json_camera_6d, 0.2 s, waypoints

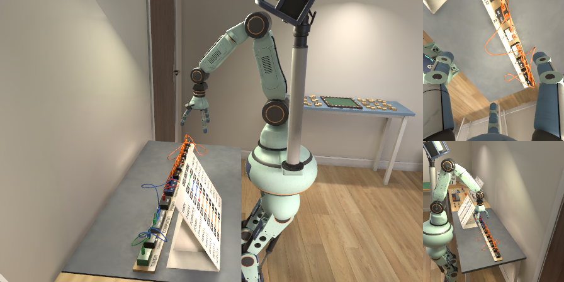R -65 -82 1578, -5 91 40, -42 -38 82, 142, tips 0 -83 147, 71 41 147, -71 41 147. Base. Camera 843, 4 -91 -41
{"arm": {"position": [-0.065, -0.082, 1.578], "rotation": [-0.905, 0.133, -0.404, -0.423, -0.385, 0.820], "gripper": 0.142, "thumb": [0.000, -0.083, 0.147], "index": [0.071, 0.041, 0.147], "middle": [-0.071, 0.041, 0.147]}, "base": [0.000, 0.000, 0.000]}

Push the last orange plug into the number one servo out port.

{"arm": {"position": [-0.028, -0.088, 1.574], "rotation": [-0.905, 0.140, -0.401, -0.423, -0.381, 0.822], "gripper": 0.142, "thumb": [0.000, -0.082, 0.147], "index": [0.071, 0.041, 0.147], "middle": [-0.071, 0.041, 0.147]}, "base": [0.000, 0.000, 0.000]}
